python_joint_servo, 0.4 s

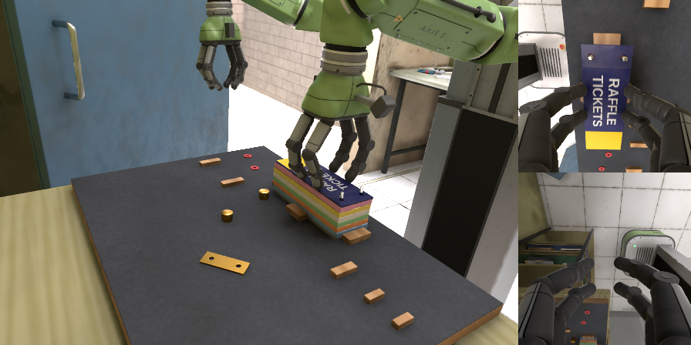R joints 32 -18 74 57 114 163 -105, 422 -380 1016, 0 14 -99, -100 -5 0, 23, tips 18 -20 147, 18 20 147, -18 20 147, -18 -20 147. L joints -18 -23 85 41 133 131 -29, 469 69 988, 0 0 -100, 100 0 0, 44, tips 18 30 146, 18 -30 146, -18 -30 146, -18 31 146. Torso joints 814. Base. Camera 838 465 1235, -48 -76 -43, -86 51 6
right.servo_j([0.565, -0.306, 1.292, 0.996, 1.995, 2.841, -1.840])
right.gripper.move(0.023)
right.move_thumb(0.018, -0.020, 0.147)
right.move_index(0.018, 0.020, 0.147)
right.move_middle(-0.018, 0.020, 0.147)
right.move_ring(-0.018, -0.020, 0.147)
left.servo_j([-0.318, -0.394, 1.492, 0.720, 2.313, 2.283, -0.507])
left.gripper.move(0.044)
left.move_thumb(0.018, 0.030, 0.146)
left.move_index(0.018, -0.030, 0.146)
left.move_middle(-0.018, -0.030, 0.146)
left.move_ring(-0.018, 0.031, 0.146)
torso.move(0.814)
base.move(0.000, 0.000, 0.000)

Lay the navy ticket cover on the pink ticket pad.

left.servo_j([-0.318, -0.392, 1.497, 0.717, 2.310, 2.288, -0.511])
left.gripper.move(0.056)
left.move_thumb(0.018, 0.038, 0.147)
left.move_index(0.018, -0.038, 0.147)
left.move_middle(-0.018, -0.038, 0.147)
left.move_ring(-0.018, 0.038, 0.147)
